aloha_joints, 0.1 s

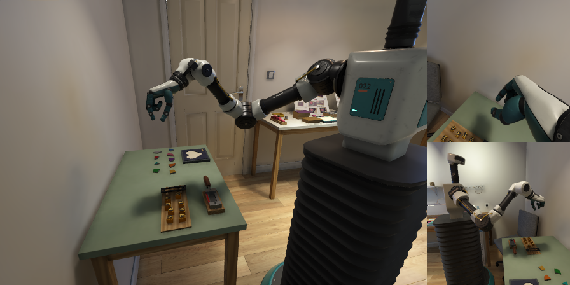R joints 37 47 104 53 -80 27, 569 -398 1119, 25 31 -91, 96 -16 21, 7, tips 15 31 124, 15 62 125, 6 44 74, -10 40 66, -21 39 59. Torso joints 353. Camera 721 270 1280, -45 -82 -36, -88 48 0
[0.638, 0.820, 1.812, 0.932, -1.403, 0.477, 0.07, 0.015, 0.031, 0.124, 0.015, 0.062, 0.125, 0.006, 0.044, 0.074, -0.010, 0.040, 0.066, -0.021, 0.039, 0.059, 0.353]

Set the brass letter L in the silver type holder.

[0.566, 0.668, 1.742, 0.753, -1.354, 0.442, 0.08, 0.015, 0.031, 0.124, 0.015, 0.062, 0.125, 0.006, 0.044, 0.075, -0.010, 0.040, 0.066, -0.021, 0.039, 0.060, 0.353]
